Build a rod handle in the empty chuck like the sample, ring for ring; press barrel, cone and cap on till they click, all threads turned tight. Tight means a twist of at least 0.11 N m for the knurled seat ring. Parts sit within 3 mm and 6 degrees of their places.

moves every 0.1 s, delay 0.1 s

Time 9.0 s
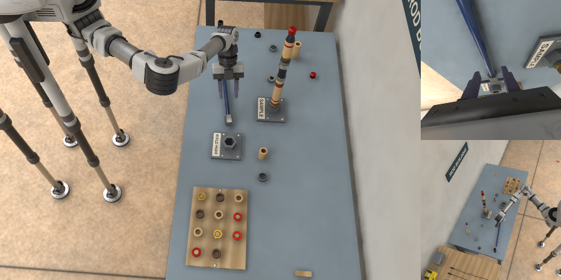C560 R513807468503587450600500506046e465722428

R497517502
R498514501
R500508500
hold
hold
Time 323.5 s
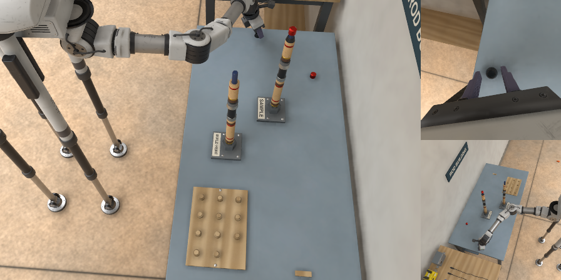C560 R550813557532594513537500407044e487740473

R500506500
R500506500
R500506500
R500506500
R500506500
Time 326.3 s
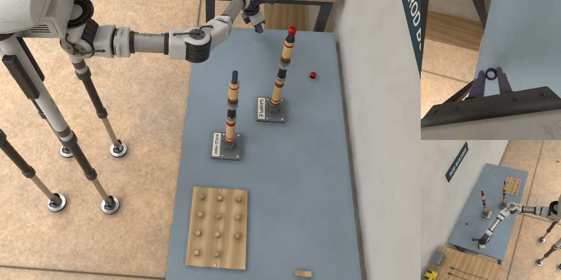C560 R549803555532594513537500407026e487735469

R486466462500503500500
R484467457
R483469455499503501500
R483469456499503501500
R483469456499503501500
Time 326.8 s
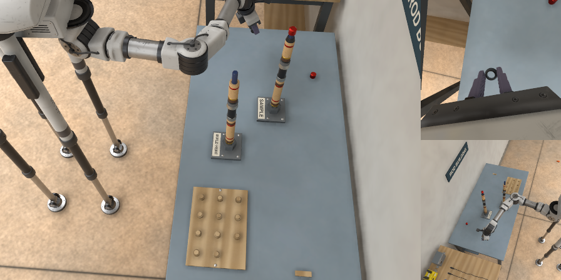C560 R540785533533594511532500405026e484725447

R483469455500503501500
R483468454500503500500
R483468454500503500500
R483468455500504501500
R484468455500504501500
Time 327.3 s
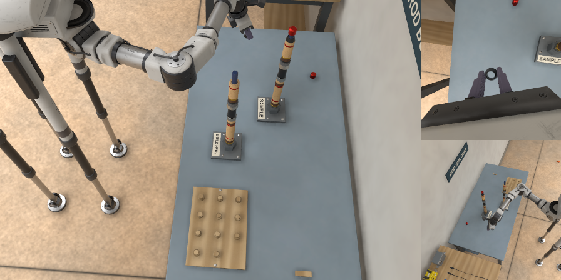C560 R531769510533594509526500403026e474716426

R484469455499505501500
R485469454499505500500
R485468454500506500500
R485468454500506500500
R485468455500507501500
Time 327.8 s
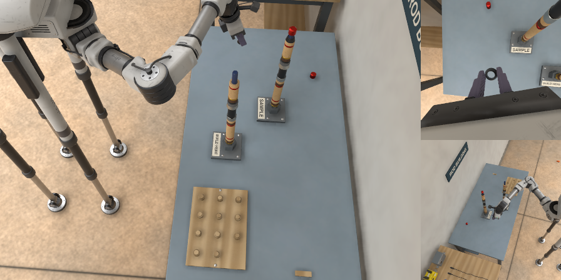C560 R524754490534594506518500402026e458708409

R486469454500507501500
R486469454500508501500
R486469453500509500500e467492479
R487468454499509500500
R488469454499509500500
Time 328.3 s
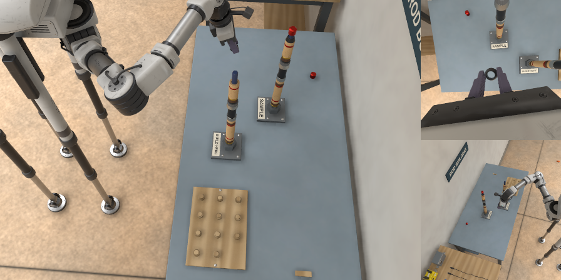C560 R517738467535594501504500400026e441703398

R488469454500510500500
R487469453500510500500
R487469453500510500500
R488469453500511501500
R488469453500511501500
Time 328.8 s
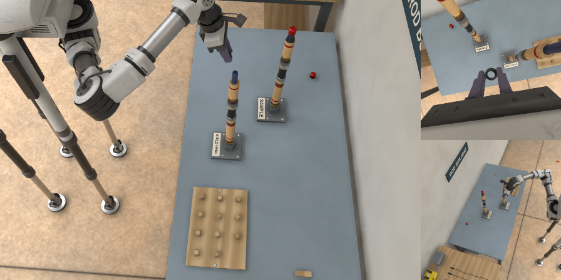C560 R510721441534594495484501401026e425698392

R488469454500510500500
R491470458499509500500
R495474465499508500500
R503480476499505500500
R508486486
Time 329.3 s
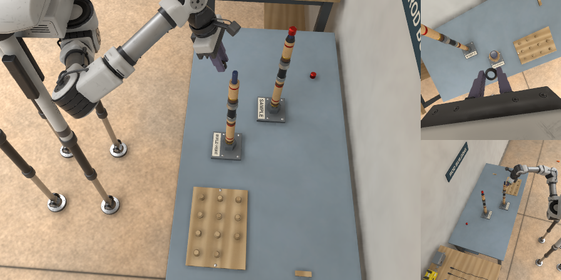C560 R507709424533594490472500404026e417693391

R507492494500501500500
hold
hold
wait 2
R507501498
R514501496
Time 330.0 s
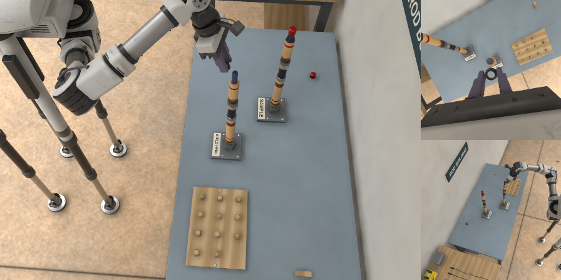C560 R509707423533594490471500404026e418692392

R518501494
R516501494
R510503496
R504505499
R500507500
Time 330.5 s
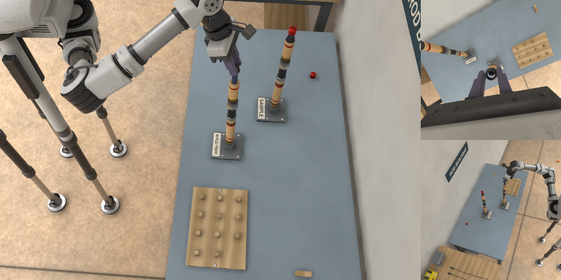C560 R515708420533594490471500404026e422692393

R500508500
R500511500e500509496
R500514500
R500518500
R500518500
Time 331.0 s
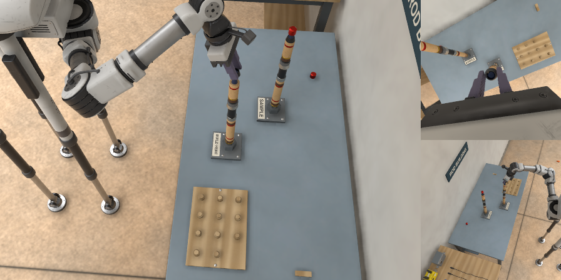C560 R515713420533594490471500404026e422696392

R500516500
R500511500
R500509500
R500507500
hold
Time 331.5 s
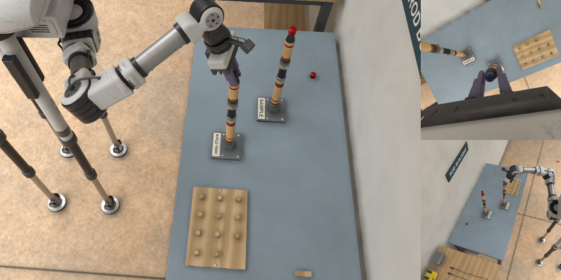C560 R515719420533594490471500404026e421699390

R500504500
hold
hold
R501502500
R501500500500500501518
hold
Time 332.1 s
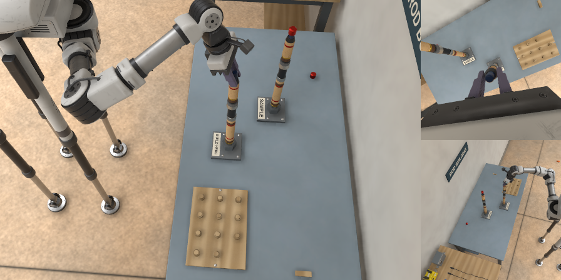C560 R515720420533594490471500404026e421699390

R500499500500500500500
hold
hold
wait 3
R494498502
R486494504
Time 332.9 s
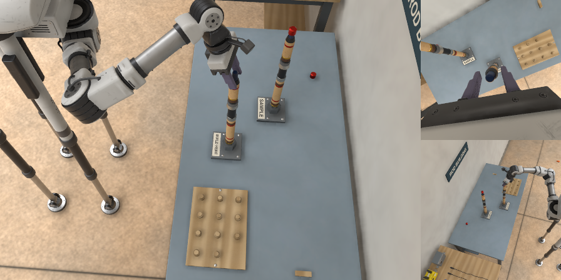C560 R515719421533594490471500404044e421698390

R477490507
R472489510
R479495516500498499500
R490502522500497499500
R505512531499495498500
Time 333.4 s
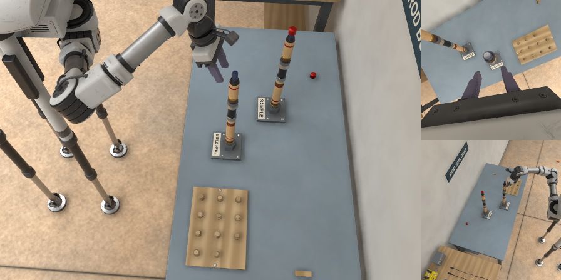C560 R505716427534593491473500404044e415697389

R514519538499494496500
R519524544499493495500
R520526546499493495500
R520526547499493495500e532508509
R520526546500493495500
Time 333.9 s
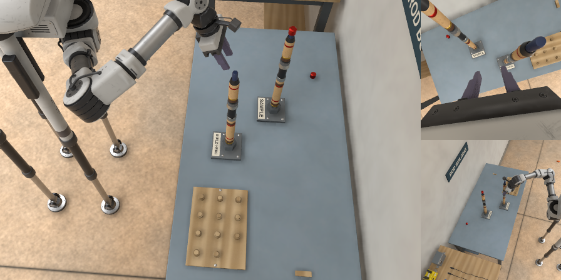C560 R514727448542590493484499401044e427699392

R521526546500493495500
R523526544500494495500
R525528543500494495500
R528529540500495495494
R531530537500497494500
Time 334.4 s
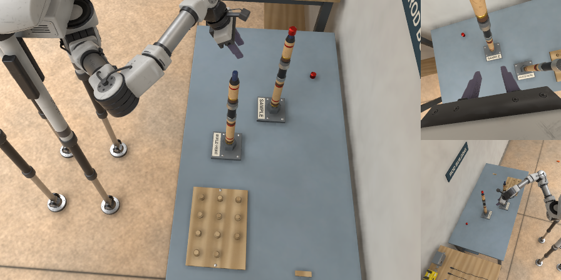C560 R524740468549587497494500400044e444703400

R533530534500498494500
R535531530500499495500
R537531527500500495500
R539531524500501494500
R541532521500503494500
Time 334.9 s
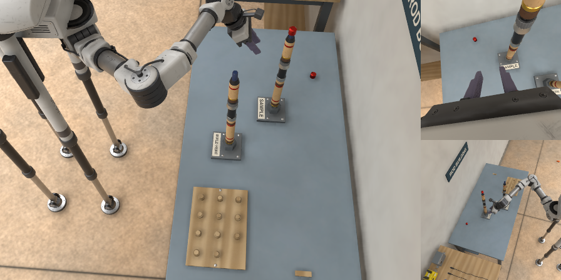C560 R542755484557582497496499400038e461709411

R542532518500504495500
R544532515500504495500
R545532512500505495500
R545532510500506495500
R545532509500506495500
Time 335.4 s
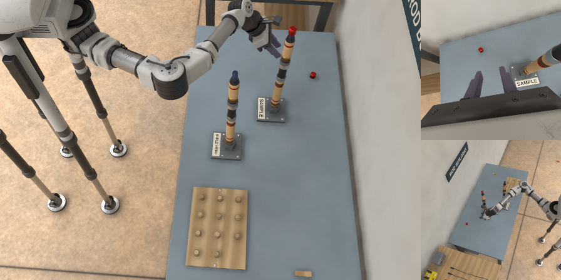C560 R563772492563577493489500401038e474720426

R546532508500506495500
R546532507500506495500
R546532507499507496500
R546532507499507496500
R545532507499507495500
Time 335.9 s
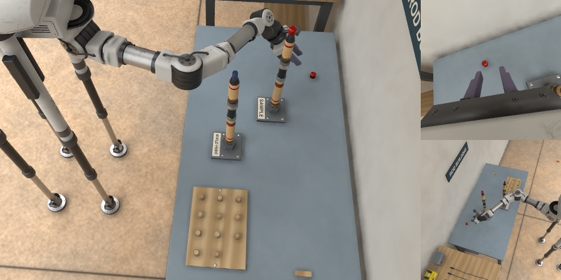C560 R586788497567572485479499402038e483732446

R540533506500506495500
R532534504500505496500
R520529501
R509522499
R503511498
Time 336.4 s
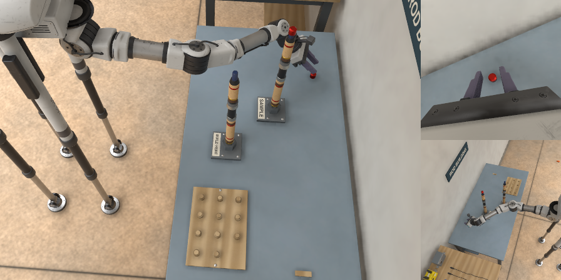C560 R601805500570568480472500404038e486743465

hold
R500500499
hold
hold
hold
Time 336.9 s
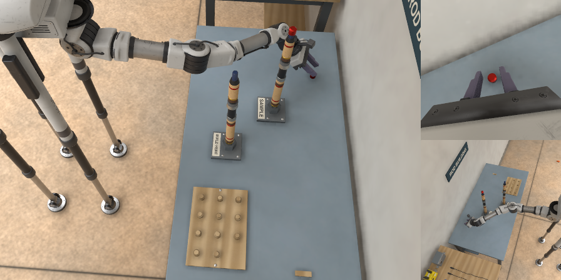C560 R602806500570568480472500404038e486743466

R501504500
R501509500
R501513500
R501514500
R501513501
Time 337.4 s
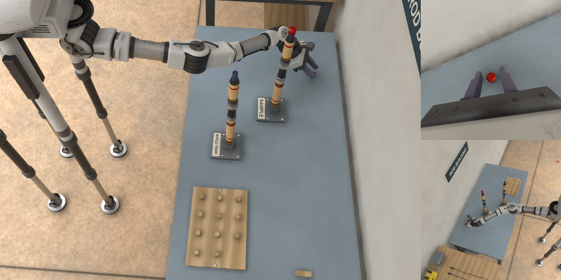C560 R602811500570568480472500404038e486746468

R500511501
R500507500
hold
hold
R500500501500500500462
hold
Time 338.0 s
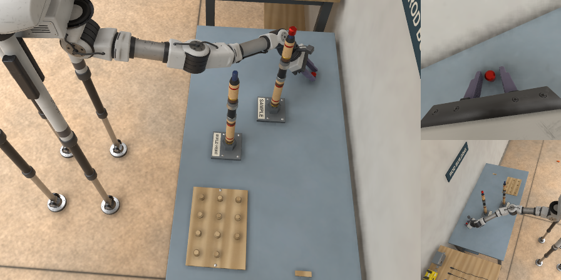C560 R602813500570568480472500404038e485747470

R500500500
hold
hold
hold
hold
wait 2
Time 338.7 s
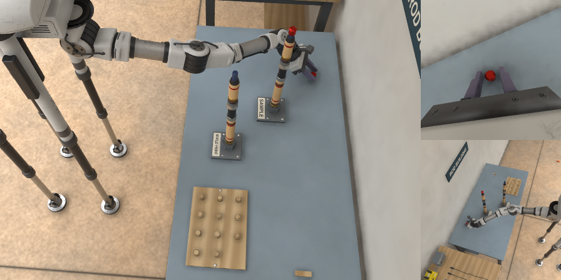C560 R602813500570568480472500404022e485747470

hold
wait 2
R500493500
R500485500
R499474500
R496468499
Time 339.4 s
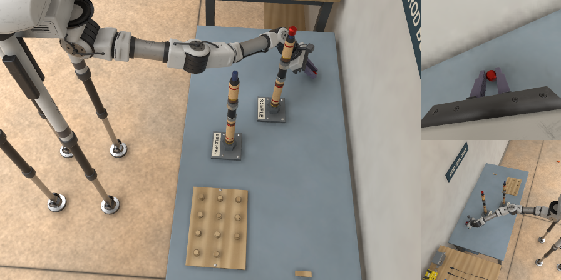C560 R602808500570568480472500404022e486745467

R485462496500499500500
R473461492499498500500
R464461489499497500500
R460462488500497501500
R458462488500497501500e486471452
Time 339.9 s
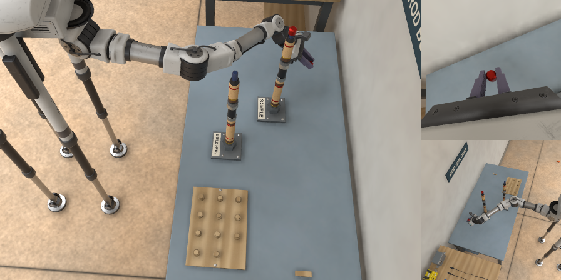C560 R591790497571568481475500403022e483733445

R458462488500497501500
R459462487500497500500
R459463486
R460464483
R460464481
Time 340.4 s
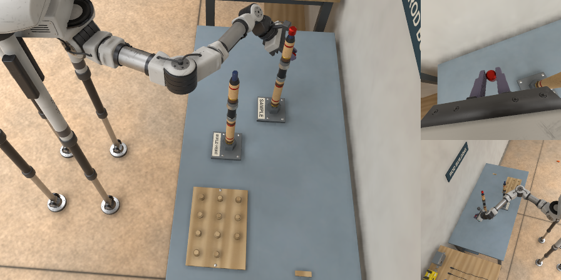C560 R570771491572568485479500402022e474720426

R461464478
R462464476499502501500e474474471
R463465473499503501500e473474474
R464465472500504501500e471476475
R465466470500505500500
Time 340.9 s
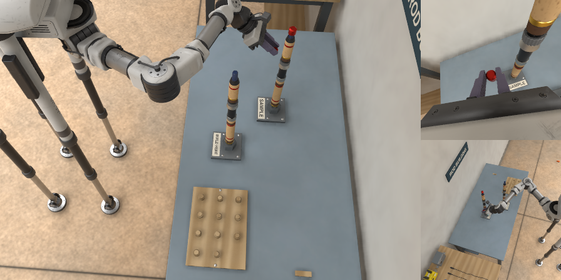C560 R549751478571568482476500403022e461708411

R466466468500506500500
R467467466500507500500
R467467465500508501500
R468468464500508500500
R469468463500508500500
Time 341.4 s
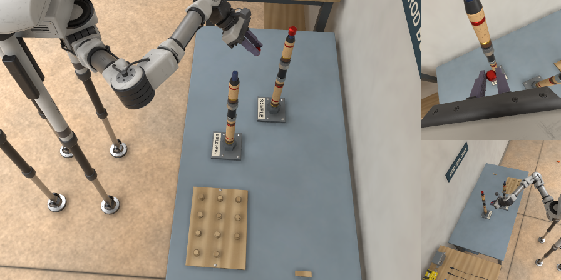C560 R533736463569568475466500406022e444699400

R469469462500509500500
R469469462500509501500
R469469462500509501500
R470468462500509500500
R470468462500509500500
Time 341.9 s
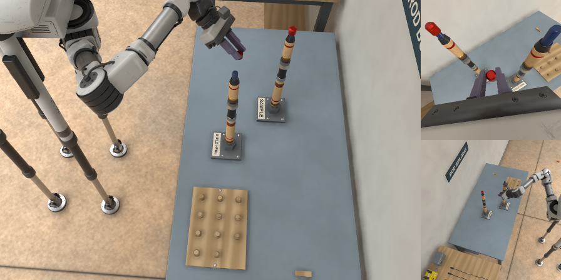C560 R516719442564568464451500413022e425694393

R471469462500509500500
R477472466500508500500
R486477471500506500500
R498483479
R506488486
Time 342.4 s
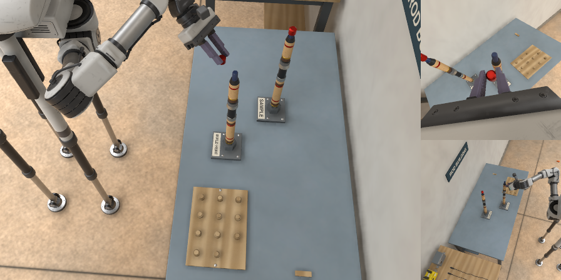C560 R506707428560568457442500419022e411692391

R507493493500501500500
hold
R501500500
hold
hold
R504500497
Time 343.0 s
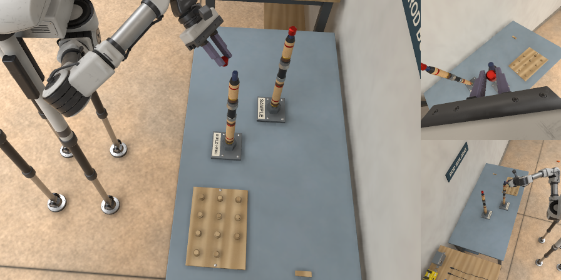C560 R508705425559568457441500419022e412692391

R508500494
R513500491
R516500489
R515500490
R511500492
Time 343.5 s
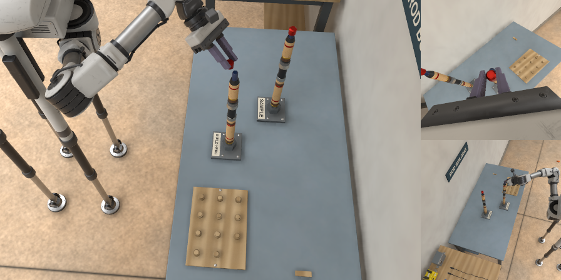C560 R514705421559569457441500419022e414692391

R506502495
R502505498
R500507500
R500507500
R500508500
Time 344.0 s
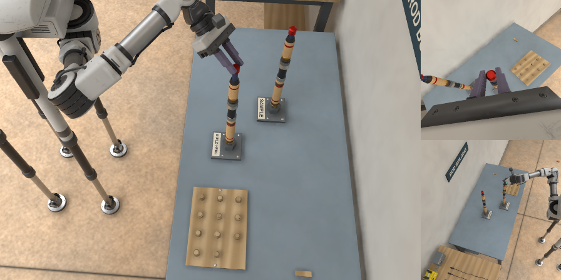C560 R516707420559568457441500419022e415694391

R500508500
R500508500
R500507500
R500507500
R500506500
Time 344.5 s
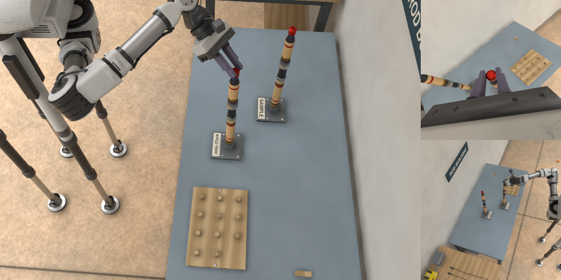C560 R516710420559568457441500419022e415695390

R500507500
hold
hold
R501503499
R501500499500500501516
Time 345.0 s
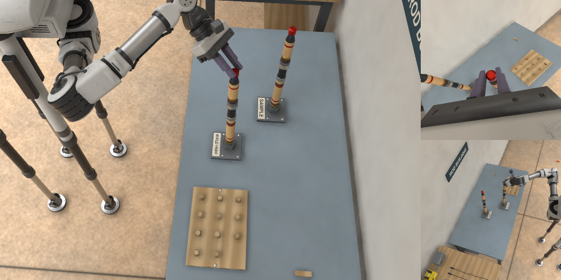C560 R515710420560568457441500419022e414695390

hold
hold
hold
hold
hold
